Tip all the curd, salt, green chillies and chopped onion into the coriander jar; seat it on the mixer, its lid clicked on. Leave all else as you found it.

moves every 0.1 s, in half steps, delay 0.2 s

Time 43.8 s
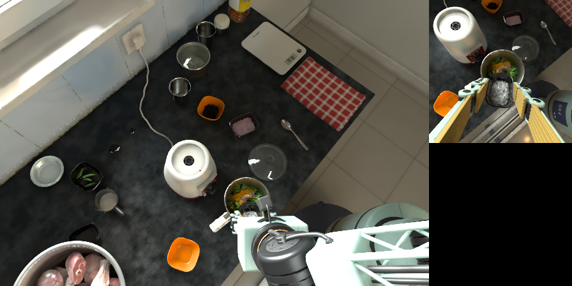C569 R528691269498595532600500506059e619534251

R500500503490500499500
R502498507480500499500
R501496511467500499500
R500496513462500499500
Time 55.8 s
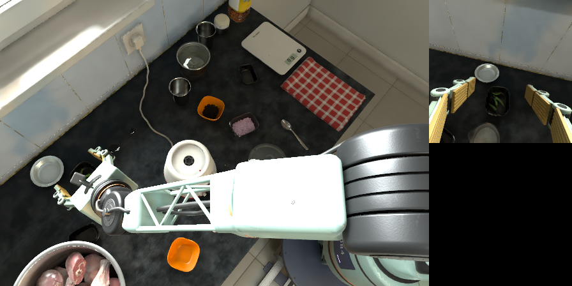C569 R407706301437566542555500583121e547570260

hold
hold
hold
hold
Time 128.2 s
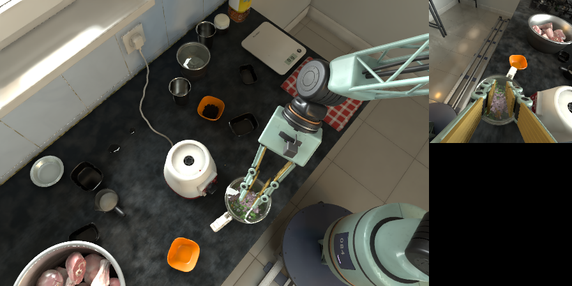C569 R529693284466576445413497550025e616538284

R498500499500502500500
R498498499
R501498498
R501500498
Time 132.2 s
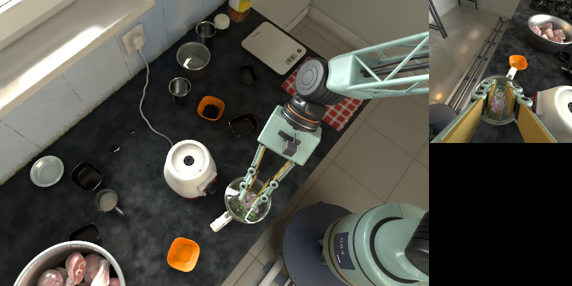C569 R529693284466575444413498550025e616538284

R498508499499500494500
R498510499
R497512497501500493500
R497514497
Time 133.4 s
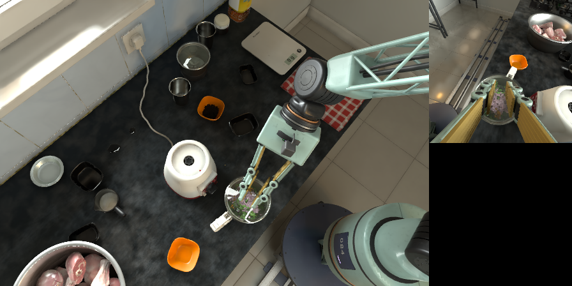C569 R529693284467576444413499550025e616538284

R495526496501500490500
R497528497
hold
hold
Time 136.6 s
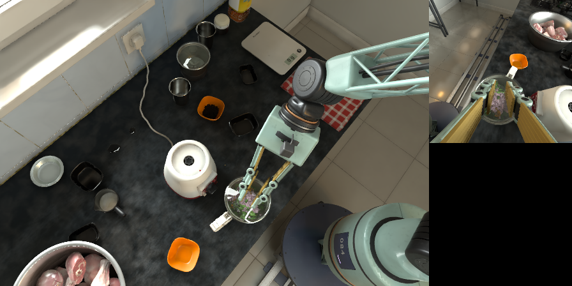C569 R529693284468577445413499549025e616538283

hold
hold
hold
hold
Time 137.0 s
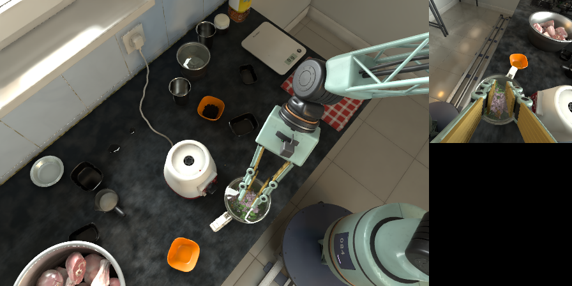C569 R529693284468577445413499549025e616538283

hold
hold
hold
hold
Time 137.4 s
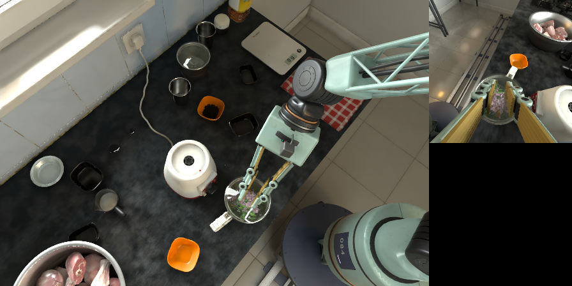C569 R529693284468577445413499549025e616538283

hold
hold
hold
hold
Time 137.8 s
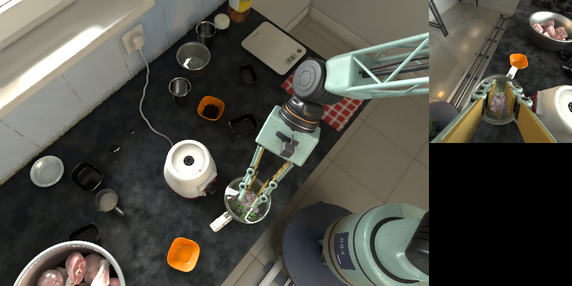C569 R529693284468577445413499549025e616538283

hold
hold
hold
hold
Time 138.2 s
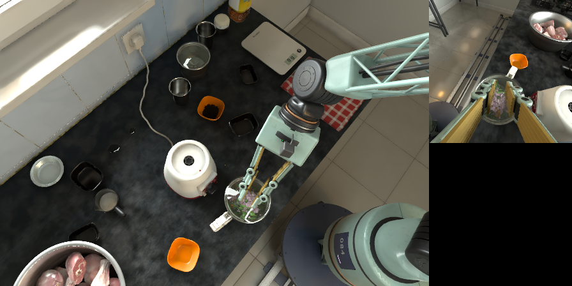C569 R529693284468577445413499549025e616538283

hold
hold
hold
hold
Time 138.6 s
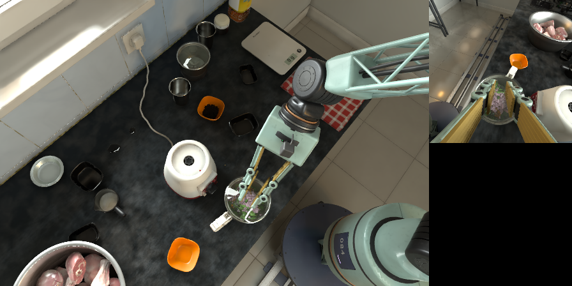C569 R529693284468577445413499549025e616538283

hold
hold
hold
hold
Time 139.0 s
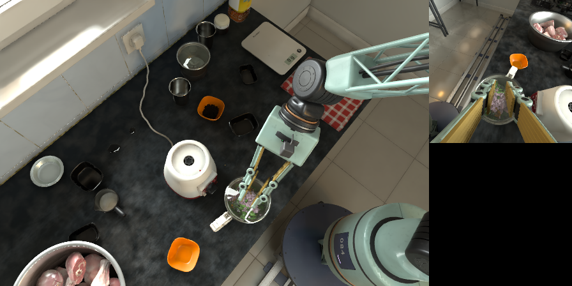C569 R529693284468577445413499549025e616538283

hold
hold
hold
R497522497499500494500
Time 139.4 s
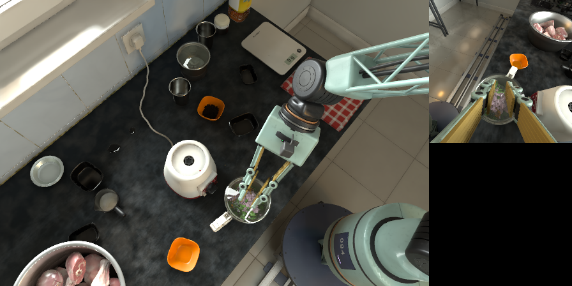C569 R529693284468577445413499549025e616538283

R498518496500500497500
R498512499500500500500
R498508499500500500500
R497502500500500503500
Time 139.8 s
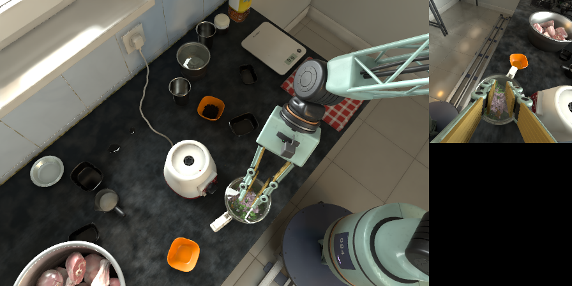C569 R529693284468577445413498549025e616538283

R498498499501500506500
hold
R500498500
hold
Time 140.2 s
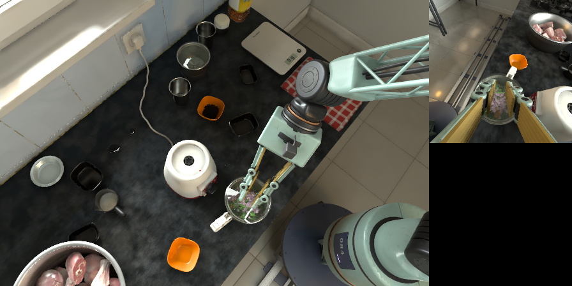C569 R529693284466577446413496549025e617538283

R503500500
hold
hold
hold
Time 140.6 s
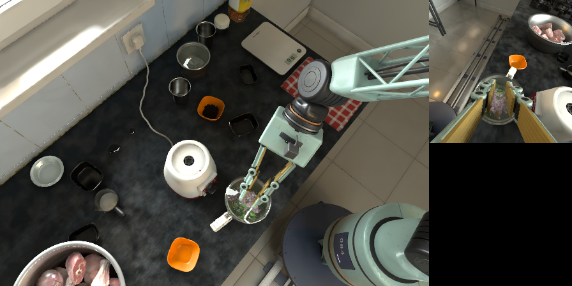C569 R529693284465576446413496549025e617537282

hold
R503500500
R503502500
hold
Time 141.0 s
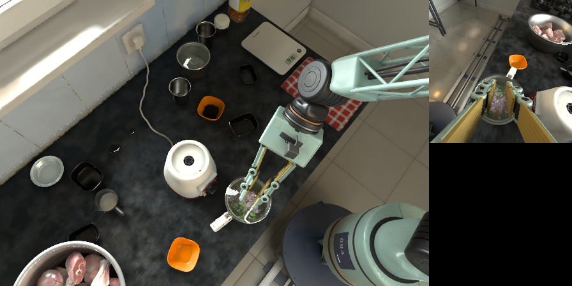C569 R529693284465576446413496549025e617537282

R498502499500500497500
hold
R497502500500500497500
R499502502500500497500
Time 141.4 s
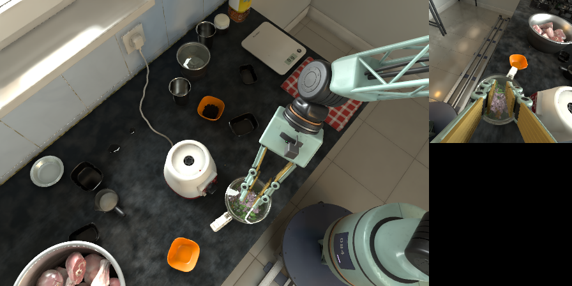C569 R529693284467577446413497549025e617537282

R497502500498500496500
R498504499
R498506499
R500506500
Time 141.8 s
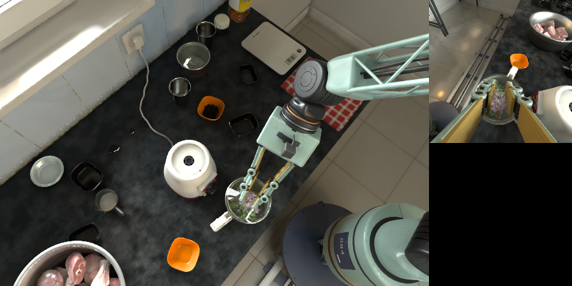C569 R529693284468577445413499549025e616538283

R498508499502500501500
hold
hold
hold
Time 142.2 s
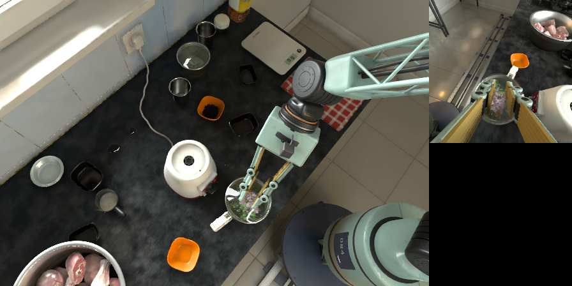C569 R529693284469577445413500549025e615538283

R498512499501500498500
R497516497
R498522496
R498526496503500497500
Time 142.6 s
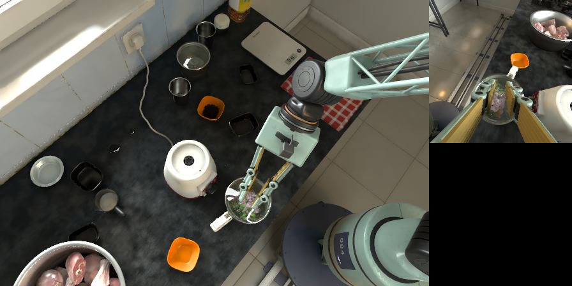C569 R529693284469577445413500549025e615538283

hold
hold
hold
R497532495503500497500
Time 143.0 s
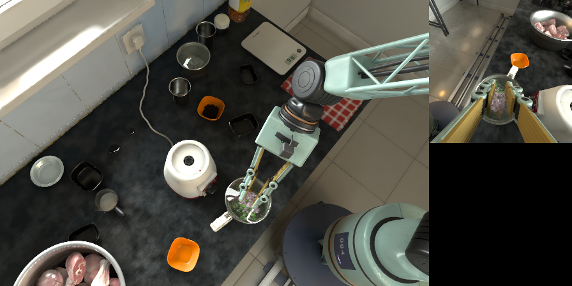C569 R529693284469578445413500549025e615538283

R497536495
hold
hold
hold
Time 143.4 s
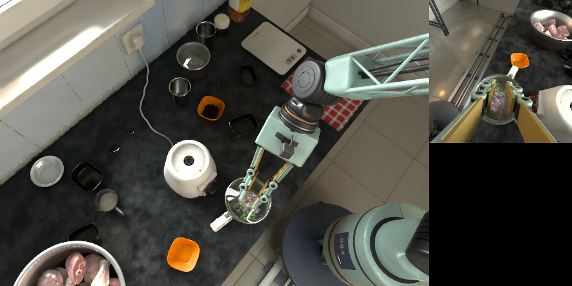C569 R529693284469578445413500549025e615538283

R497530495
R498524496
R497518497501500498500
R498512499
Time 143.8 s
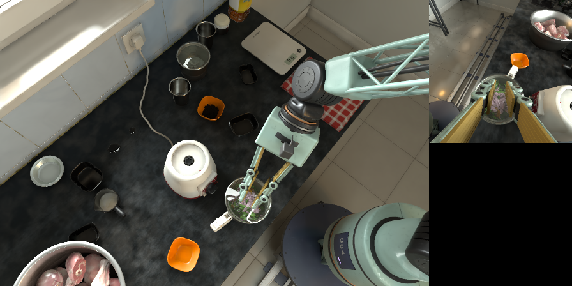C569 R529693284469578445413500549025e615538283

R500506500500500500500
R500502500
R500500500
R500498500
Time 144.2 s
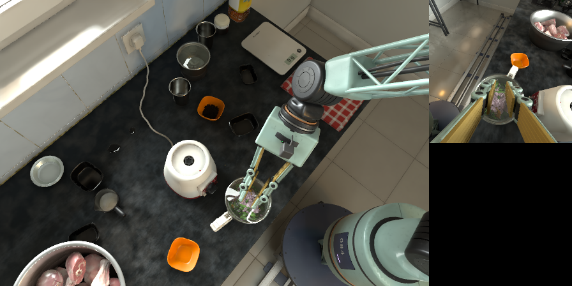C569 R529693284469578445413500549025e616538283

hold
hold
hold
hold
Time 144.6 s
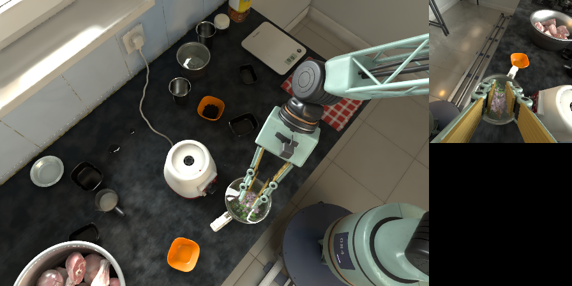C569 R529693284469578445413500549025e616538283

hold
hold
R500504500
R500506500
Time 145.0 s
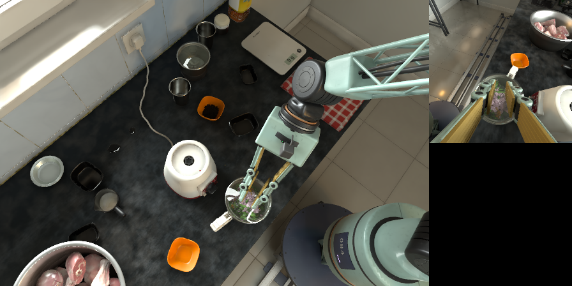C569 R529693284469578445413500549025e616538283

hold
hold
R500502500
R500498500
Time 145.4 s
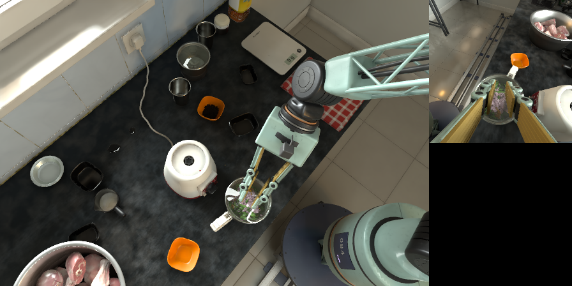C569 R529693284469578445413500549025e616538283

R500492500
R500484500
R500474500
R500468500
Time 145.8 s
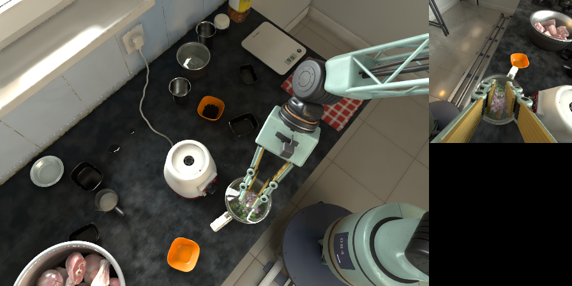C569 R529692284469578445413500549025e616538283

R500464500
R500466500
R500478500
R500492500
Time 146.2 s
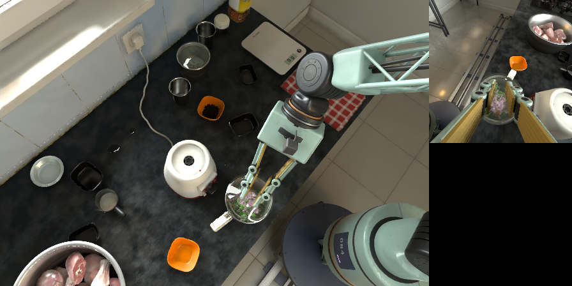C569 R529686284469578446413500549025e620536279

hold
hold
hold
R500516500
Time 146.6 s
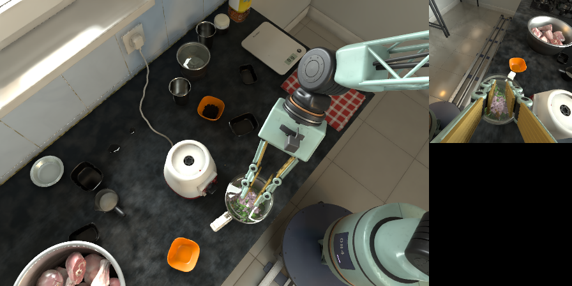C569 R529684284469578445413500549025e622536278

R500530500
R498536499
R501530498
R500520500
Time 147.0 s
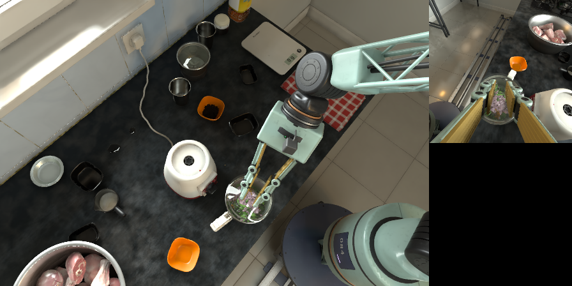C569 R529688284469578445413500549025e620536280

R500514500
R502508501
R500508500
R500506500
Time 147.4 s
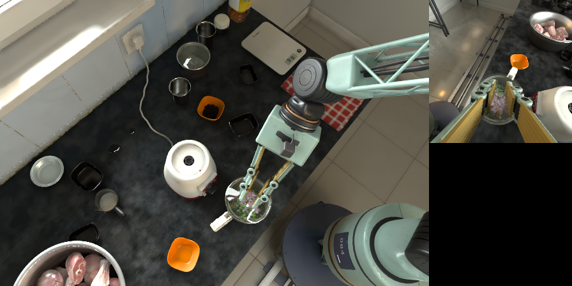C569 R529692284469578445413500549025e617537282

R500506500
R500506500
R500506500
R498504499
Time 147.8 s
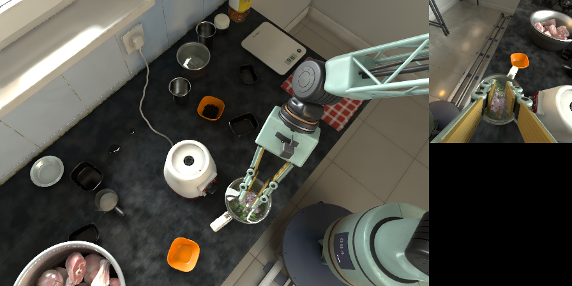C569 R529693284469578445413500549025e616538283

hold
hold
hold
R500512497
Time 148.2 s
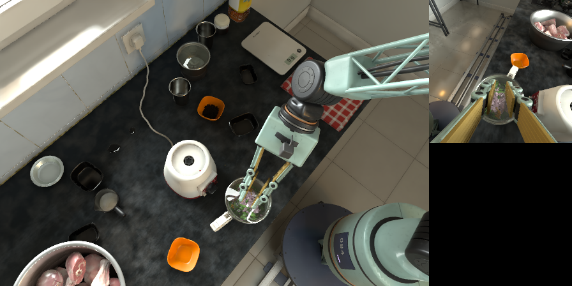C569 R529693284469578445413500549025e616538283

R498518496501500498500
R498526496503500497500
R497530495
R497532495
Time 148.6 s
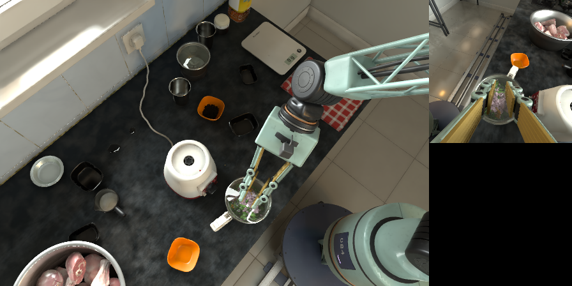C569 R529693284469578445413500549025e615538283

hold
hold
hold
hold
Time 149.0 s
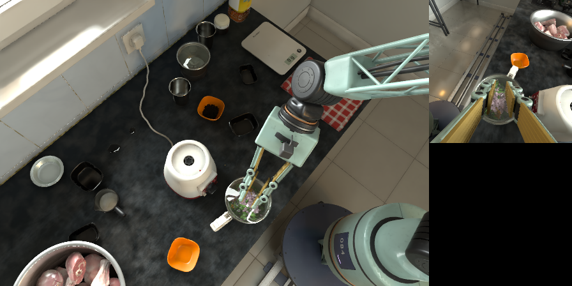C569 R529694284469578445413500549025e615538283

hold
R498524496
R500516497501500498500
R498508499500500500500
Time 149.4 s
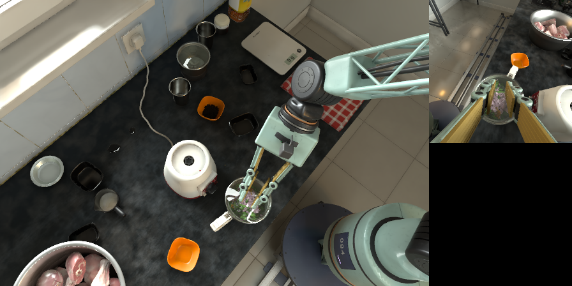C569 R529694284469578445413500549025e615538283

R500500500
R500498500499500502500
hold
hold
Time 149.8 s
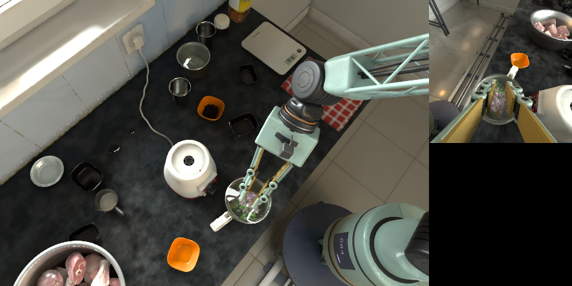C569 R529694284469578445413500549025e616538283

R503498500
hold
hold
R500504500
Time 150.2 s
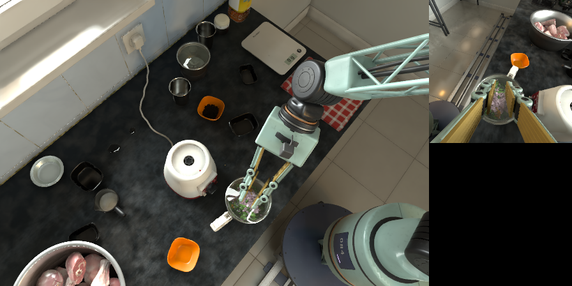C569 R529693284469578445413500549025e616538283

R498508499501500498500
hold
hold
hold
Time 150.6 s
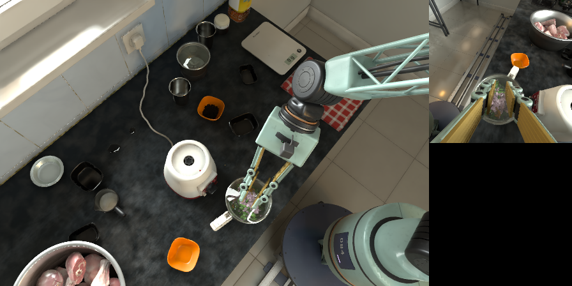C569 R529694284470578445413500549025e616538283

hold
hold
R501512498
R500518497501500498500
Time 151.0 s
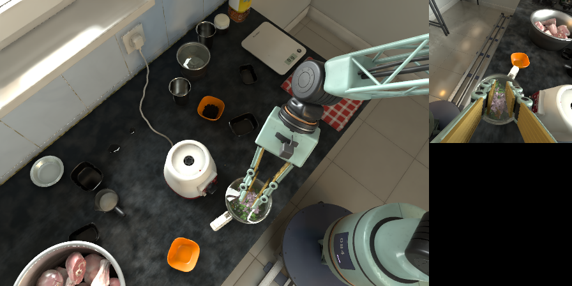C569 R529694284469578445413500549025e616538283

R498524496
R498530496503498497500
hold
hold
